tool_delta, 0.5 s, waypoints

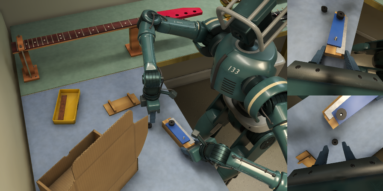R 27 1039 897, 0 100 0, 16 0 -99, 43. L 182 1092 781, -37 66 65, 84 -6 54, 57. Base. Camera 1116, 0 72 70, 100 1 0

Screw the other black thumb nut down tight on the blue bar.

R492497500500500417500 L498500502501499501496 B500500500
